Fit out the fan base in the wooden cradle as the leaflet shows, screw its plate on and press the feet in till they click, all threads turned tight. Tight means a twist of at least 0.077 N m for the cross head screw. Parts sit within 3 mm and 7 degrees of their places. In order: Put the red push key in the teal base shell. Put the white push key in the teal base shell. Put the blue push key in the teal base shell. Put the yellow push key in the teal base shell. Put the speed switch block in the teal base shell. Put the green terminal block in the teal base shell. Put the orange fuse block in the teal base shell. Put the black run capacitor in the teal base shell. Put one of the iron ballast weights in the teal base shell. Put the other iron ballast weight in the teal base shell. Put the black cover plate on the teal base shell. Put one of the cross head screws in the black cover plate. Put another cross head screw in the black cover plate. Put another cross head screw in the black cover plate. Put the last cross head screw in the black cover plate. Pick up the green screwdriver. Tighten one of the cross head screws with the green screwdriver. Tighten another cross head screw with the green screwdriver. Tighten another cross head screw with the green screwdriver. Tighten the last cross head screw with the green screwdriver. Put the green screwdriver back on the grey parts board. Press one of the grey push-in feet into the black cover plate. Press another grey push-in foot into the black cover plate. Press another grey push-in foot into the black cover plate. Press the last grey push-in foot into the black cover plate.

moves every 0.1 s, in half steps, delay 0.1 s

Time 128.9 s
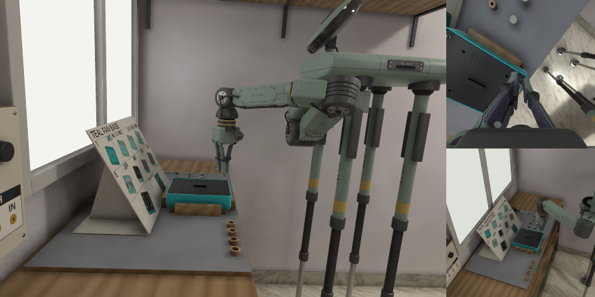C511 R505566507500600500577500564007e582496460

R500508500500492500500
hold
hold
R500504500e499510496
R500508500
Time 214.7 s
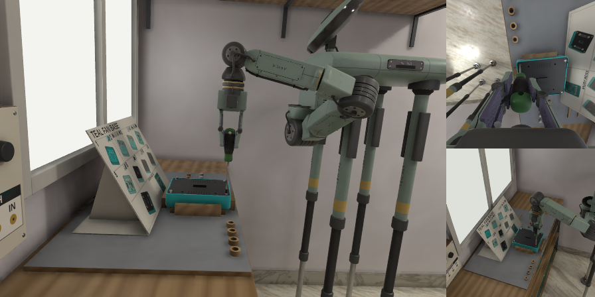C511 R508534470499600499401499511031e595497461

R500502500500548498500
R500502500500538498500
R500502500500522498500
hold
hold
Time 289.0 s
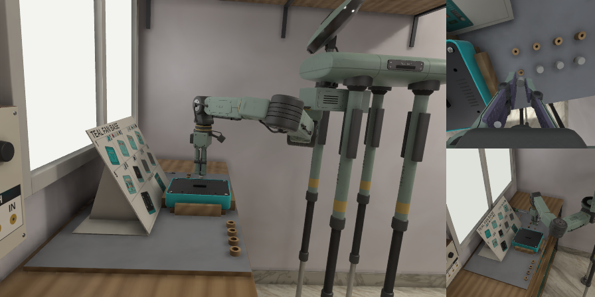C511 R484568529500600500515500599016e547508463

R518462467500490498500
R526484447500490498500
R536498430500488500500
R543500418500484500500e590506475
R545498418498484500500e590502482
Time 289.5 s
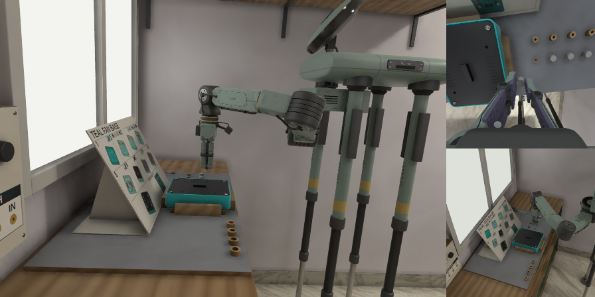C511 R492563513500600501504499600016e564508458

R538504433498488498500
R526512450498492498500
R512524472
R507532489500496500500
R502522498
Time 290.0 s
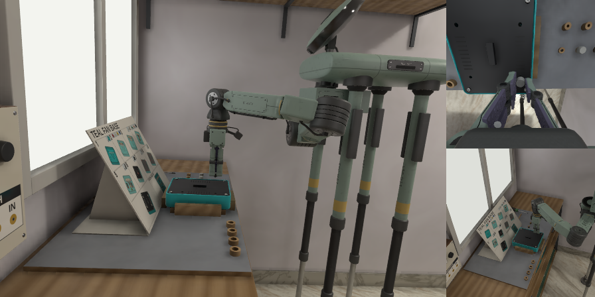C511 R498567502500600500496500600016e575511455

R500508500
hold
hold
R500504502
R500510502
R500512502
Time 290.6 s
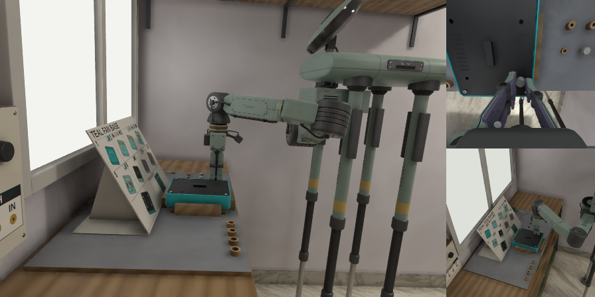C511 R498569502500600500496500600016e575512455

R500510500
R500506500
hold
hold
R500504500
R500510500
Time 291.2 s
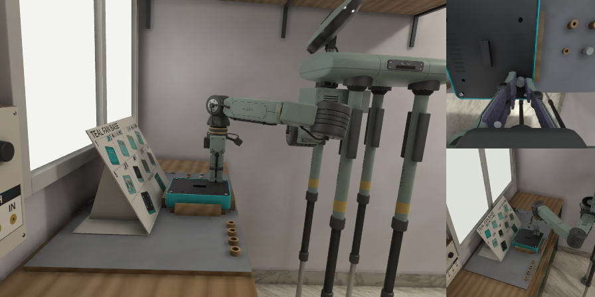C511 R498571502500600500496500600016e575513455

R500516500
R500520500
R500524500
R500528502
hold
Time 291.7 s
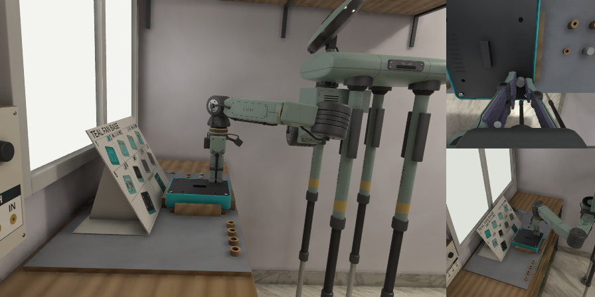C511 R499571502500600500496500600016e575513455

hold
R500516500
R500504500
R500500500
R500496502
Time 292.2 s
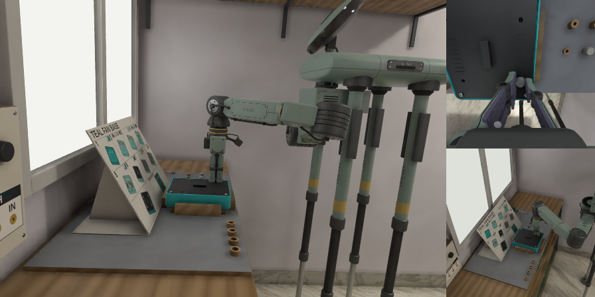C511 R498571502500600500496500600016e576513455

hold
hold
hold
R502498500500500500511
R502494500
R500470502500504500500
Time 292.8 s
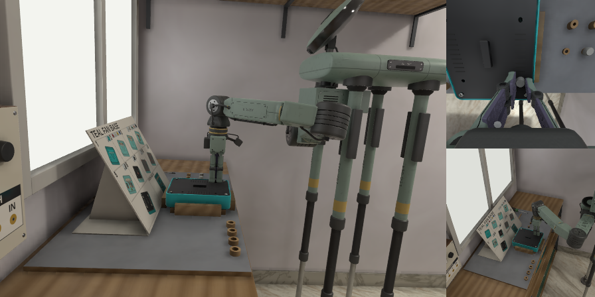C511 R499570502500600500496500600023e576513455

R497448505500508500500
R494454519498510498500
R486476536500514498506
R474500560500520500500
R467518581500526500500e421494515
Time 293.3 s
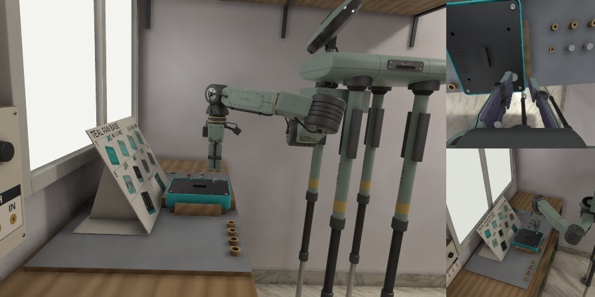C511 R495562510500600500508500600034e568509457

R465524592500530500500
R461522598500532500500
R461518598500532500500
R465518592502530500500
R472532568502524502500
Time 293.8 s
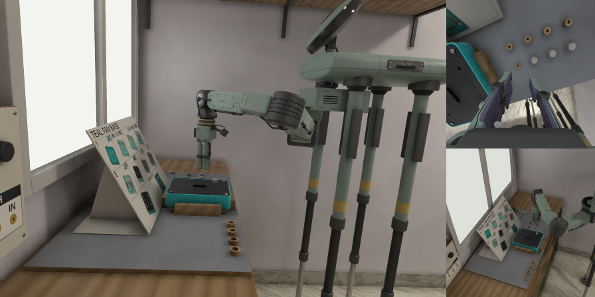C511 R485568536501600500536500593034e541509465

R482548541502518502500
R491552521502512500500
R498544508502506500500
R502526500
R500508498
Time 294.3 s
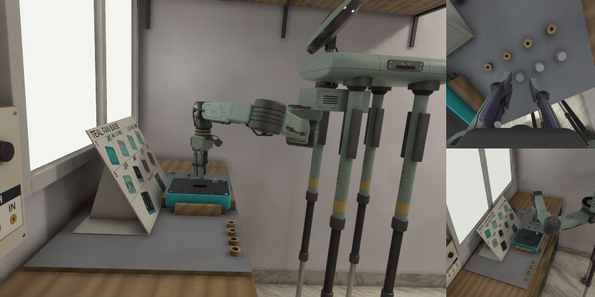C511 R483579542501600500545499589034e535515467

hold
hold
R500512500
R500524500
R500526500
R500520498
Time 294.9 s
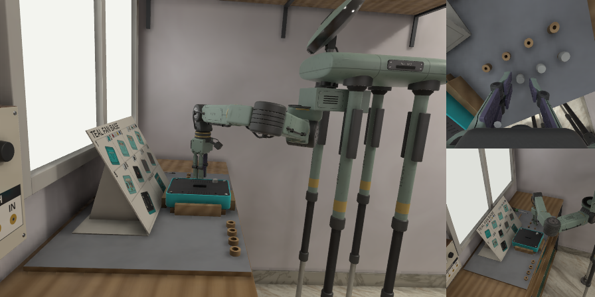C511 R483582542500600501545499589034e534516467

R500512498
hold
hold
R500500500500502500475
hold
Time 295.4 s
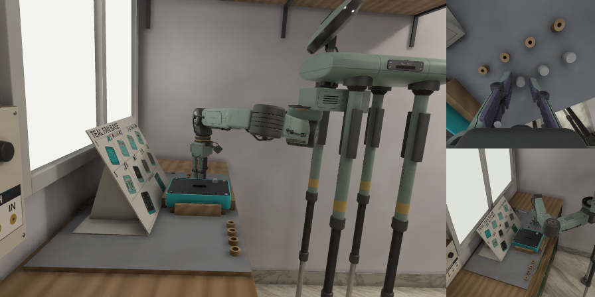C511 R483584541500600501546499589034e534517467

hold
hold
hold
hold
hold
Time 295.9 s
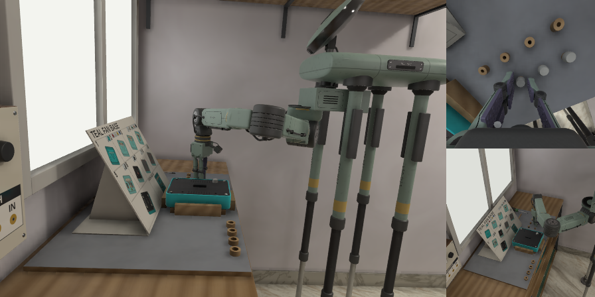C511 R483584541500600501546499589018e534517467

hold
hold
hold
hold
hold
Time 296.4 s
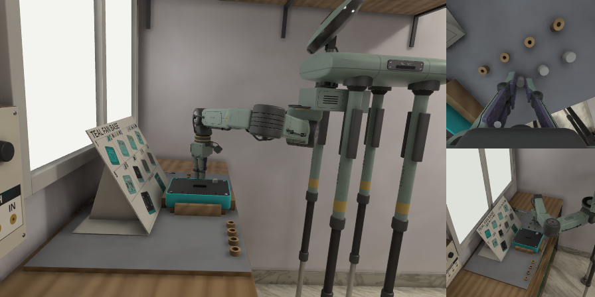C511 R483584541500600501546499589017e534517467

R498466500500496500500
R497436495500492500500
R495430478498488500500
R491446459498482500500
R482460432500476500500
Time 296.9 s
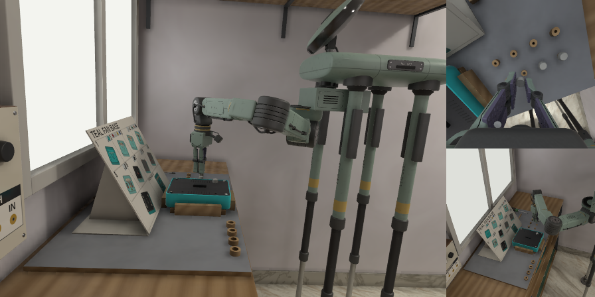C511 R482571537500600500537500593017e538511466

R478470409500472500500
R474474398500468500500e552488479
R472474399500468500500
R475470404498470500500
R478472415498474500500
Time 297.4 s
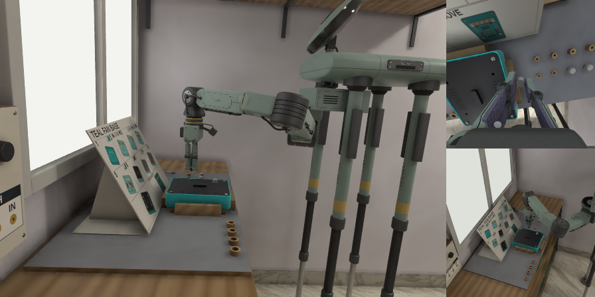C511 R475563511501600501510499599017e550508461

R483490439498480502500
R489514459498484502500
R495534478500490500500
R497538493500494500500
R500524500
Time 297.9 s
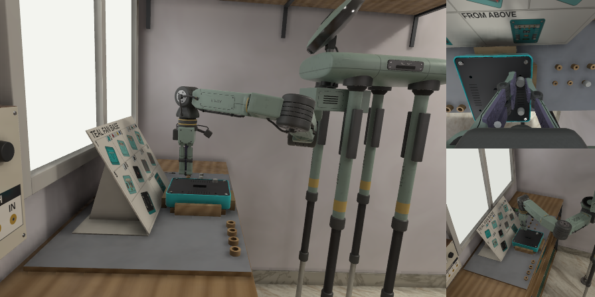C511 R472567501500600500497500600017e553511460

R502510500
hold
hold
R500504500
R500506500
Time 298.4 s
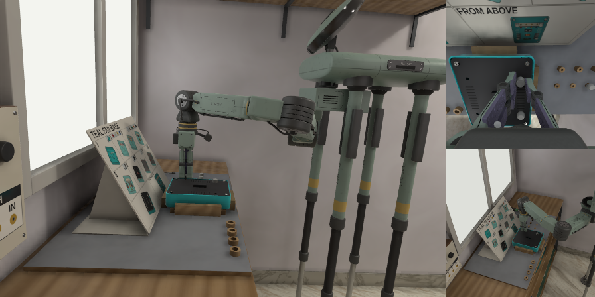C511 R473569501500600500497500600017e553511460

R500508500
R500508500
R500508500
R500506500
R500504500
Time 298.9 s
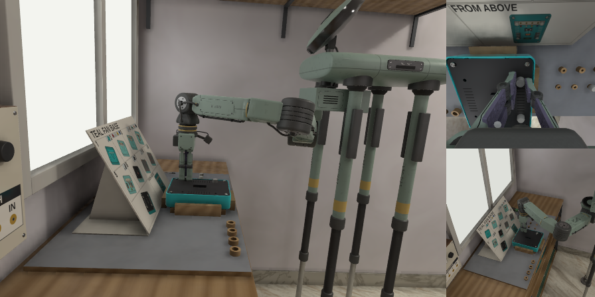C511 R473571501500600500497500600017e553512460

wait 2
R500506500
R500510500
R500516500
R500520500
R500526500
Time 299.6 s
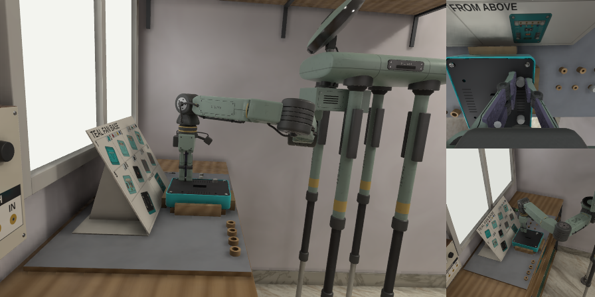C511 R473571501500600500497500600017e553513459

R500528500
hold
hold
R500516500
R500504500
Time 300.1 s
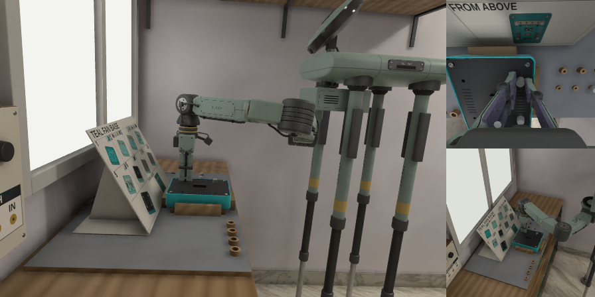C511 R473571501499600500497500600017e553513459

R500500500
R500496500
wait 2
R500498500500500500510
R500494500
R502468502
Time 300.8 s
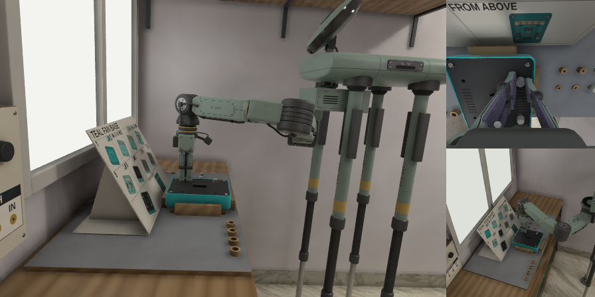C511 R473571501500600500497500600022e553512459

R502444511500504500512
R507452532500506500500
R511480558500508500500
R514506583500510500500
R519518605500512498500e459490519
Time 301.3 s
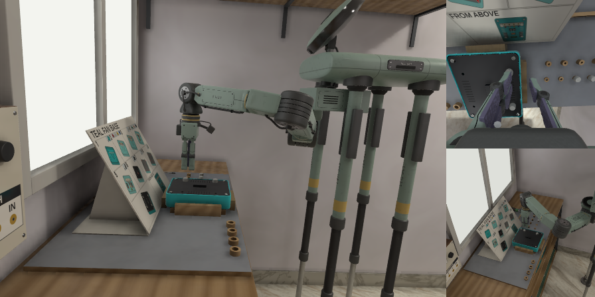C511 R475562513500600500502500600034e549508462

R523522616500514498500
R523518618500514500500
R521516617502514500500
R521518614502514500500
R517530590500512500500
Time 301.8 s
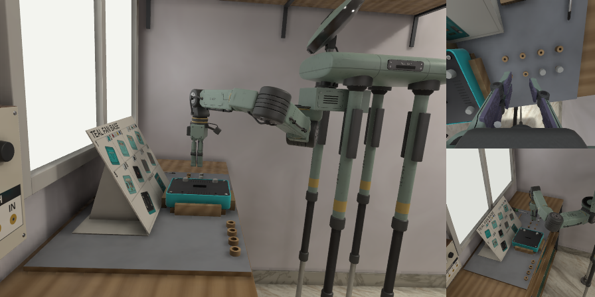C511 R481567544500600500515500599034e534506471

R513544569500510500500
R506552536502506500500
R502548511502504500500
R502532502
hold
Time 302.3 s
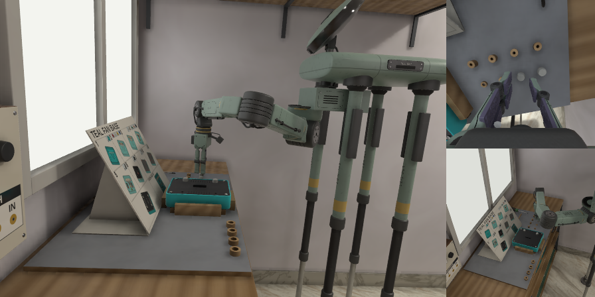C511 R482579554500600500521500598034e526510475

hold
hold
hold
R498512500
R498524500
R498526500
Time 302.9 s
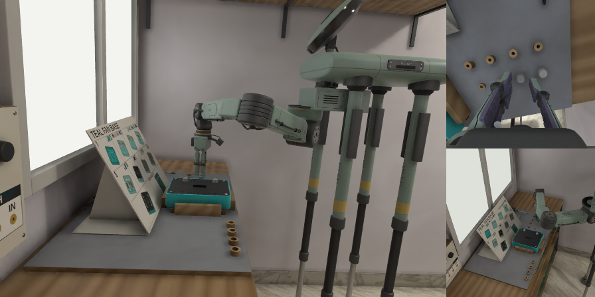C511 R482581554500600500521500598034e526511475

R500520500
R500512500
R500504500
hold
R502500500500500500475
hold
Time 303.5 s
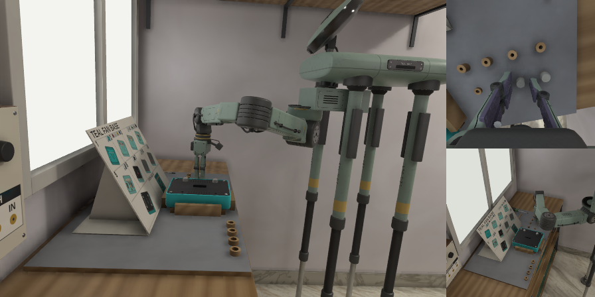C511 R482584554500600500521500598034e525513475

hold
hold
hold
hold
hold
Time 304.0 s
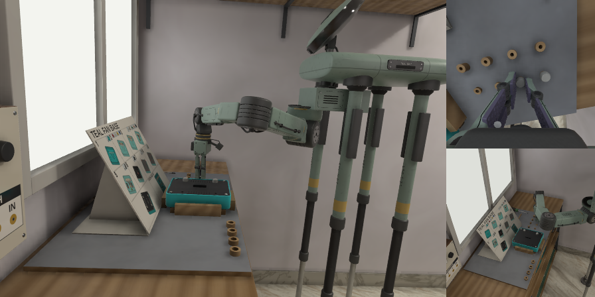C511 R482584554500600500521500598017e525513475

hold
hold
hold
R498466498500494500500
R499430496500484500500
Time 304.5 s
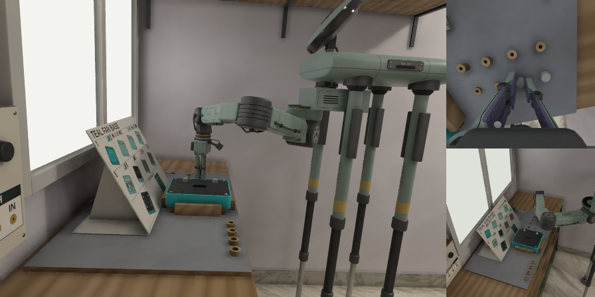C511 R482584554500600500521500598016e526511475

R499410487500468500500
R498406473500454498500
R494430445500448498500e540486476
R491460422500448500500e549510464
R488486401500442500500e563508459
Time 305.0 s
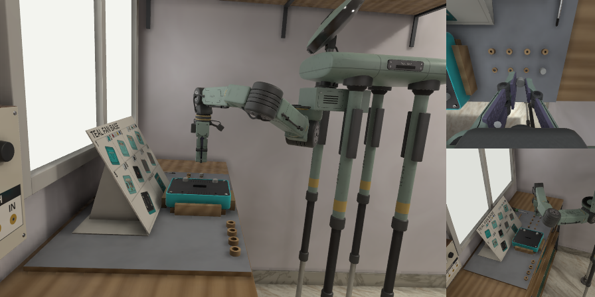C511 R481563545500600500484500599016e536505470

R487500393500438500500
R489504387498434500500
R489504387498434500500
R487502386498432500500
R486500388500434500500
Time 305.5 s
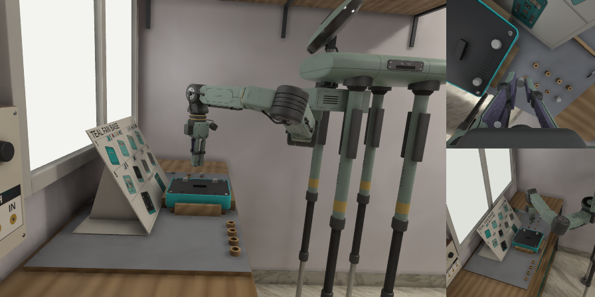C511 R478562515500600500432500573016e553504462

R487498386500434502500
R488498389498436502500
R488496391498440500500
R489496393498442500500
R491504406498450502500
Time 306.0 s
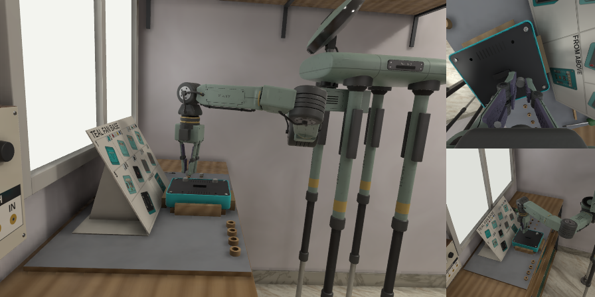C511 R475562485501600500402500521016e562504459

R493518431498464502500
R495530460500478500500
R497536485500488500500
R498524498
hold
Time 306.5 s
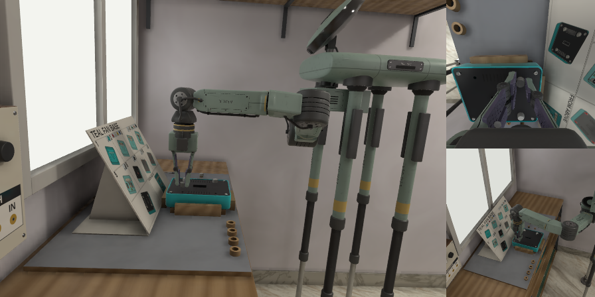C511 R473568472500600500400500496016e563507458

hold
R500504502
R500508502e500494502
R500508502e498496502
R500506502
